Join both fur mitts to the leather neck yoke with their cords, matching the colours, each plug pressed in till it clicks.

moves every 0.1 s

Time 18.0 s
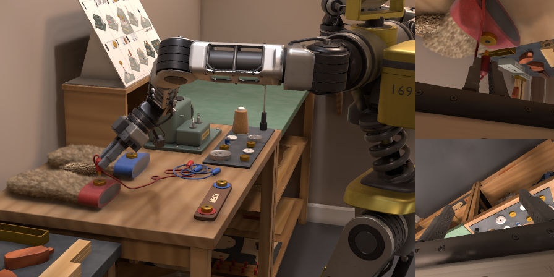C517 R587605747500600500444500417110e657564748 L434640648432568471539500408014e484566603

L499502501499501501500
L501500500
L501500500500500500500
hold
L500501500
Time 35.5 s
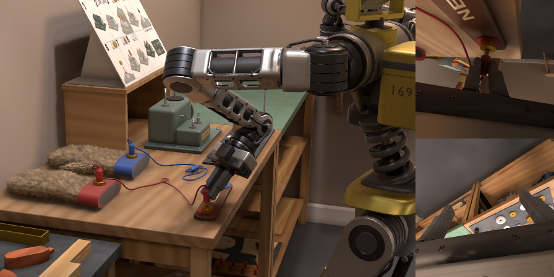C517 R587605747500600500444500417110e657565748 L500651628446567450568500427014e487573614

L500506500
L500507500500500499500
L500508499501500498500
L500509499
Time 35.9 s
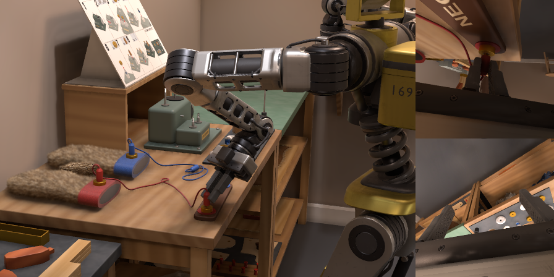C517 R587605747500600500444500417110e657565748 L500653628446567450568500426014e487574614

L500511499502500498500
hold
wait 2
L500504499
L500502500500500499500
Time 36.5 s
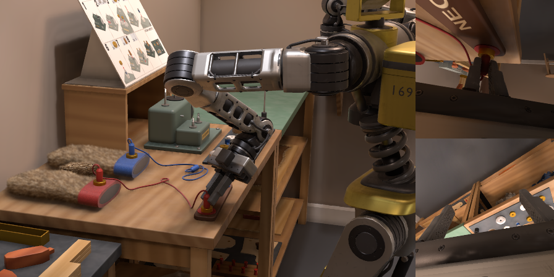C517 R587606747500600500444500417110e657565748 L500654628446568450568500426014e487575614

L500501500500500500500
L500500500500500500524
hold
L501498501
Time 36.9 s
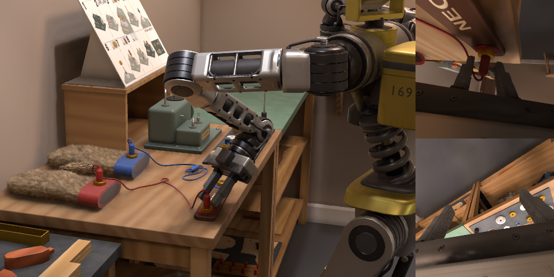C517 R587605747500600500444500417110e657565748 L500654628446568450568500426038e487575614

L505490506
L510482515502500499500
L509481528509498494500
L504485539515496488500
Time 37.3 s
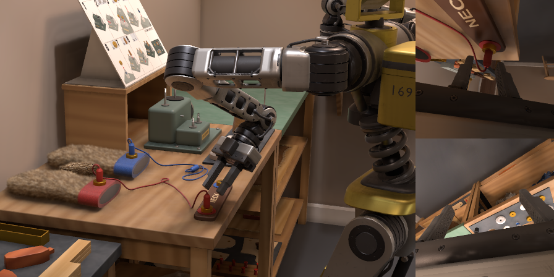C517 R587605747500600500444500417110e657565748 L503648635449573454568502427038e487572616

L497492545519496484500
L493498547522496482503
L492500547523495482500
L491500547524495482500
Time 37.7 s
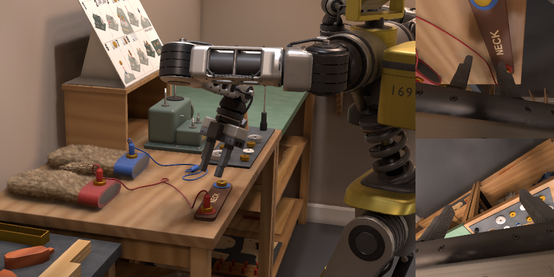C517 R587605747500600500444500417110e657565748 L501646652470592474574505432041e485569607

L491500548524495482500
L491500548523495482500
L492500547523495482500
L492500547524495482503
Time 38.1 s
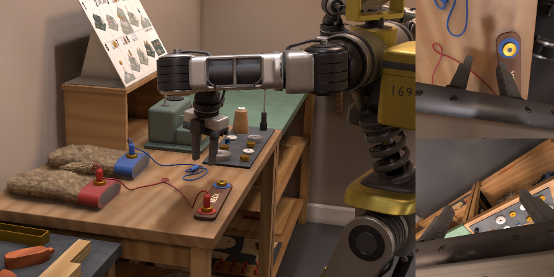C517 R587605747500600500444500417110e657565748 L497645676500599511581507442041e484574601

L492502547524495482500
L492503547523495482500
L493507546522496482500
L493511542521496484500
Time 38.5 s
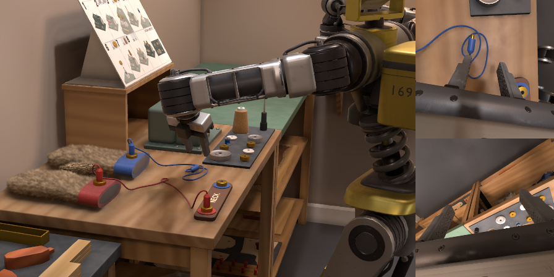C517 R587605747500600500444500417110e657565748 L493646697524586545586503449044e486585601

L494515531516496488500
L497516520511497492500
L499511510
hold
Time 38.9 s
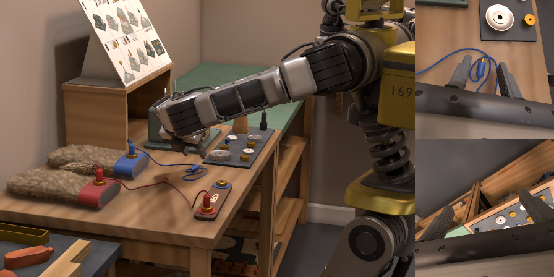C517 R586605747500600500444500417110e657565748 L491651706532573560588500453044e490595605

hold
L501501499500500500500
hold
hold
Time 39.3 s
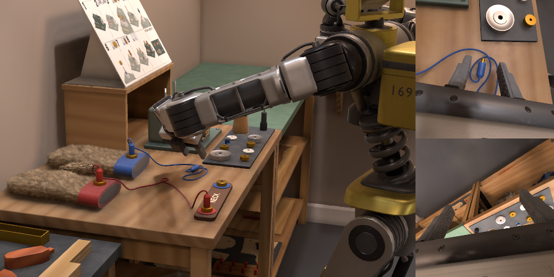C517 R587605747500600500444500417110e657565748 L491651706532573560588500453044e490595604

L500511500500500500476
L499522499500501500500
L500524499
L500519500
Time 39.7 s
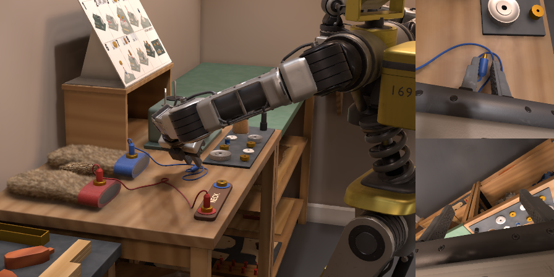C517 R586605747500600500444500417110e657565748 L491658706532573560588500453020e492599606

L500510500
hold
hold
L500501500500500500490
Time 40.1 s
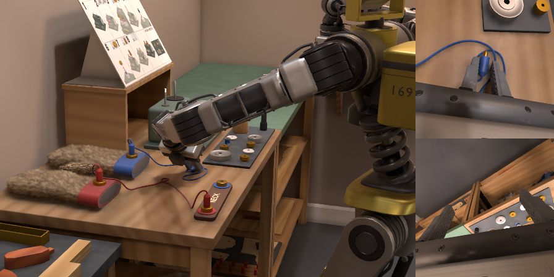C517 R587605747500600500444500417110e657565748 L491661706532573560588500453020e493600606

L500501500500500500490
L500501500500500500493
L500501500500500500493
L500501500500500500493
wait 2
L501490497498502503500
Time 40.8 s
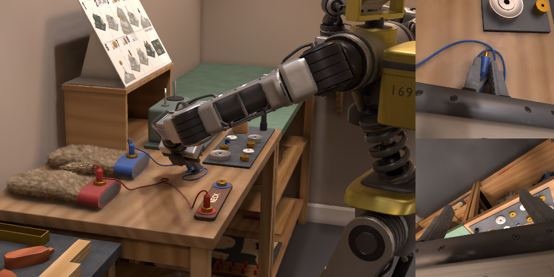C517 R587605747500600500444500417110e657565748 L491661706532573560588500453015e493601606

L503477495495505507500
L506468491492508513500e485464498
L508467486489510518500
L509474482487511520500
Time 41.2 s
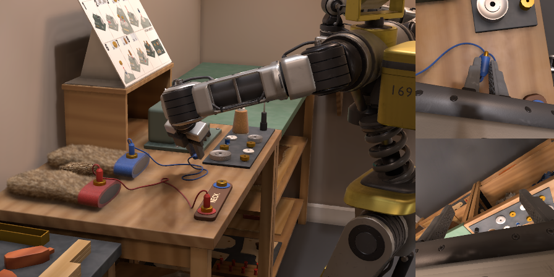C517 R587605747500600500444500417110e657565748 L494649702523584548581510443015e487587605

L509484481487512520500
L510492481487513521500
L510497481487512521500
L510500481487512521500
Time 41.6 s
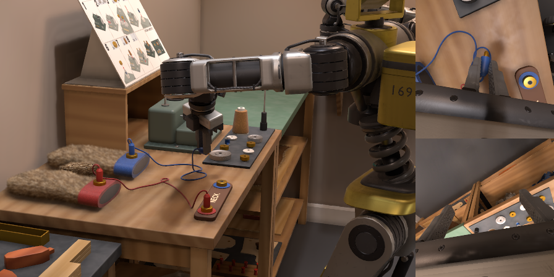C517 R587605747500600500444500417110e657565748 L497644695504595530566520428015e486575609

L510500481486512521500
L511500481486512521500
L510500481487512521500
L510500481487512520500
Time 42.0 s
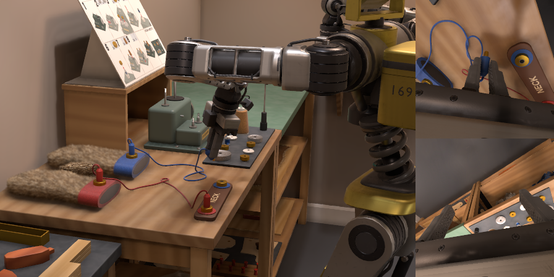C517 R587605747500600500444500417110e657565748 L502644685473596510542521412015e488568618

L510500481487512520500
L510501480487512521500
L510501480487512521500
L510503482487511520500
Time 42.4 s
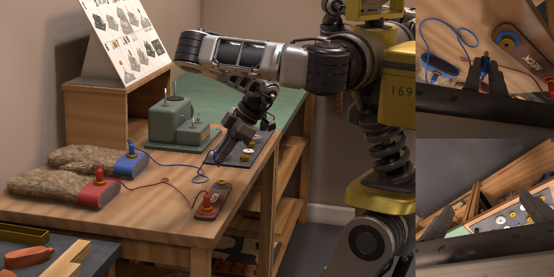C517 R587605747500600500444500417110e657565748 L507644676445584500519512403015e493565629

L509505484488510518500
L507508487491508514500
L505509491494505509500
L502506495497502504500
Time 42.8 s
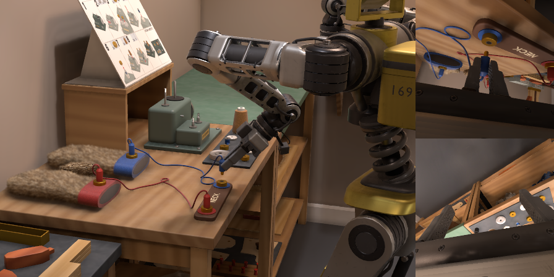C517 R587605747500600500444500417110e657565748 L510647671428569497505501400015e500568639

hold
L500500500500500500500
hold
hold
hold
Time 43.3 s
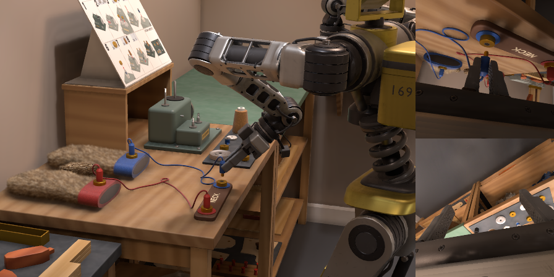C517 R587605747500600500444500417110e657565748 L510648670427569496505500400015e501569640

L500505501
L499508502
L499508501
L500507501
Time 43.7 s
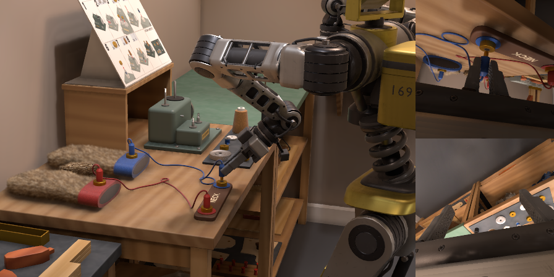C517 R587605747500600500444500417110e657565748 L510650671427569496505500400015e501570640

L500507500
L500506500
L500507499500500499500
L501510499499500497500
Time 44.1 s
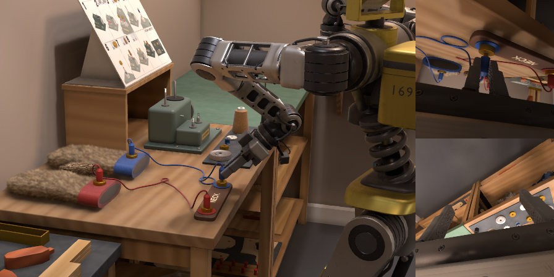C517 R587605747500600500444500417110e657565748 L510652671427568496505500400015e502572641

L501512499
L501512498499500496500
L501512498
hold
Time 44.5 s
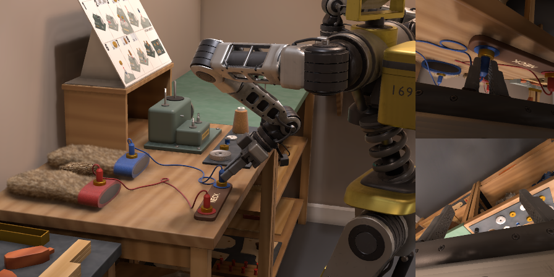C517 R587606747500600500444500417110e657565748 L510654671428569496505500400014e502573641

hold
L501505499500500498500
L500503500500500499500
L500502500
L500501500500500499523
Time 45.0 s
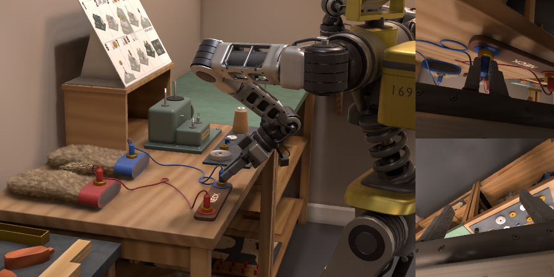C517 R587606747500600500444500417110e657565748 L510654671428569496505500400014e502573641

L500500500
L501499500
L507491500500500500500
L513482501500500500506
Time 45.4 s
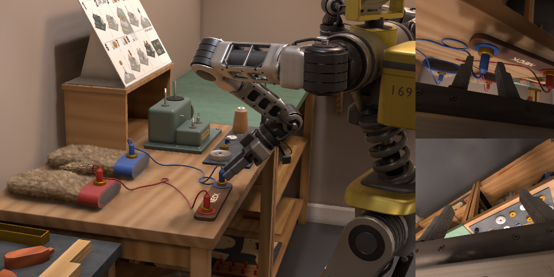C517 R586605747500600500444500417110e657565748 L512652671428569496505500400043e502572641

L518473501
L520467501500500500511
L520463501e509471509
L517463501500500500505e510466508
